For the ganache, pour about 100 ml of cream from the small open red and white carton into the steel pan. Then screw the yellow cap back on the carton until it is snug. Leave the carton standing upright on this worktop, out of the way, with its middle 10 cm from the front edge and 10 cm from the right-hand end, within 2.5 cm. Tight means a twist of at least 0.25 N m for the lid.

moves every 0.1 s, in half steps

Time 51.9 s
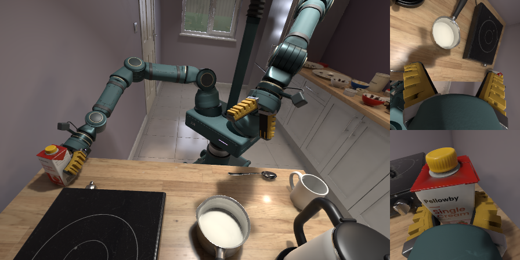C535 R403613344478531408403500523052e430569467 L539560342462582457412453489085e597489432

hold
R500500500500500500519
hold
hold
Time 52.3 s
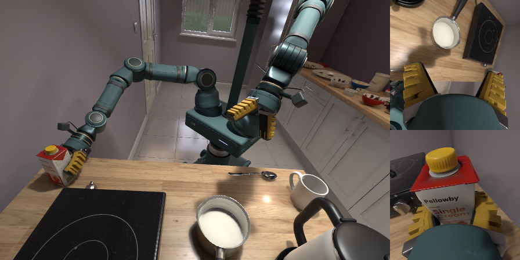C535 R403613344478531408403500523052e430569467 L539560342462582457412453489085e597489432

hold
hold
hold
R502500505
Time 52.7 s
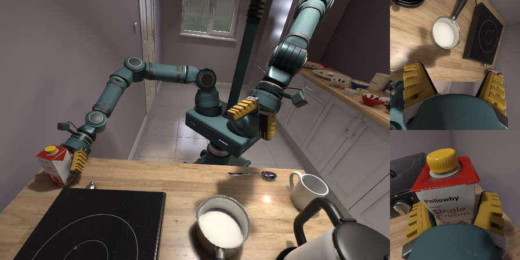C535 R403613344478531408403500523076e430569467 L539560342462582457412453489085e597489432

R503498511
R504496522
R508494536
R512486551503500499500
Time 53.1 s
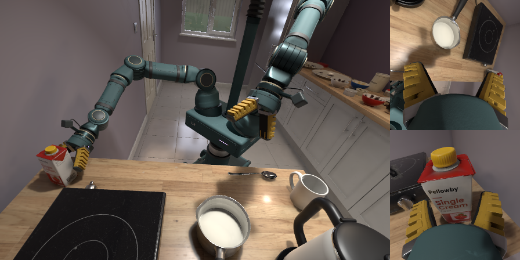C535 R404612348478531408403500524076e430568471 L539560342462582457412453489085e597489432

R514476559507500499500
R514462559514500498504
R514448555522498496500
R513432549529498492508
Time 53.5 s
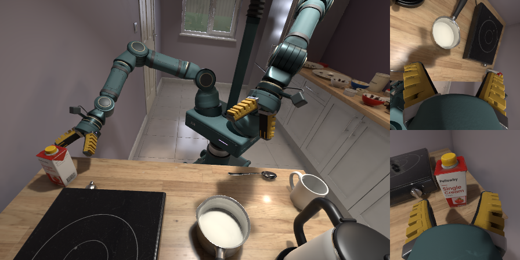C535 R407605360478540411403499523076e433550479 L539560342462582457412453489085e597489432

R511426544534500491500
R509424539534500491511
R507426535531500493500
R505440530525500495500e571420480
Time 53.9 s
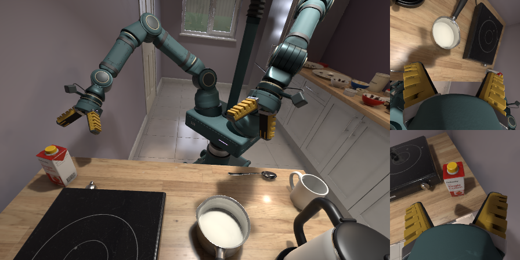C535 R409590369482560422403500523087e449522475 L539560342462582457412453489085e597489432

R503460520518500496500e547452488
R502480510511500497500e527476491
R501492503505500498500e512490495
Re504496497
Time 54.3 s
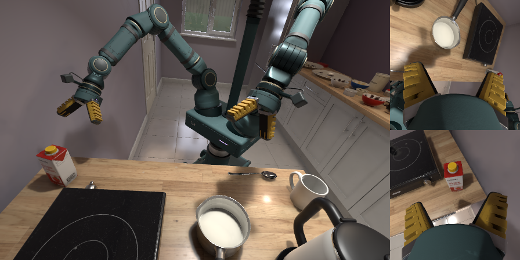C535 R409585372483567428403500523087e456515473 L539560342462582457412453489085e597489432

hold
R500500500 L500500500
hold
hold
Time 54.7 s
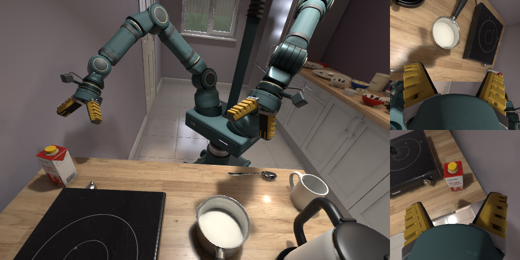C535 R409584372483567428403500523087e456515473 L539560342462582457412453489085e597489432

hold
hold
hold
hold
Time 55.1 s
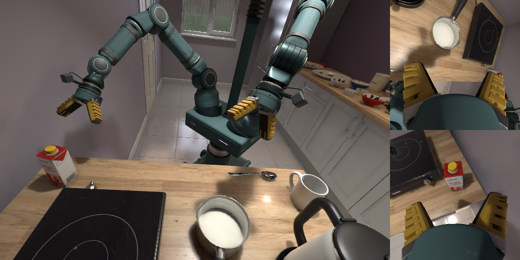C535 R409584372483567428403500523087e456515473 L539560342462582457412453489085e597489432

hold
hold
hold
hold
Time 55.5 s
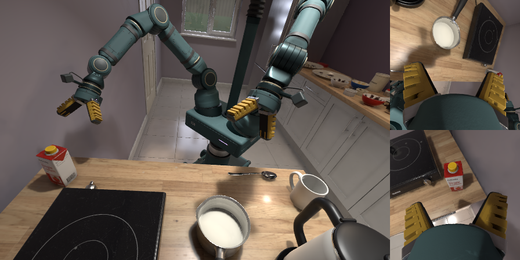C535 R409584372483567428403500523087e456515473 L539560342462582457412453489085e597489432

hold
hold
hold
hold
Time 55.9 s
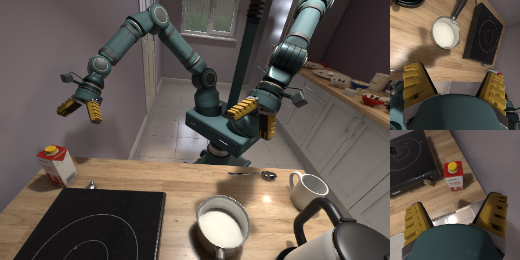C535 R409584372483567428403500523087e456515473 L539560342462582457412453489085e597489432

done
